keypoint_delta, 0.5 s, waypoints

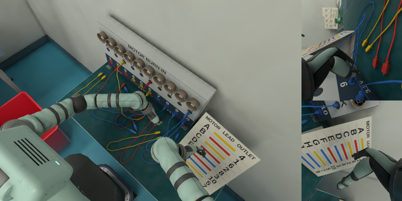R 199 790 131, 35 82 -45, 79 0 62, 81, tips 13 -10 103, 18 89 104, 3 90 105. L 87 995 391, 48 83 28, -51 0 86, 13, tips 13 -22 105, 13 -57 106, 6 -37 62. Base. Camera 1075, 3 89 45, 100 -4 0

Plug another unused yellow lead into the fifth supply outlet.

R499500500501500500501499500t500500500i500500500 L479528469530496462510496463t500500500i500500500m500500500
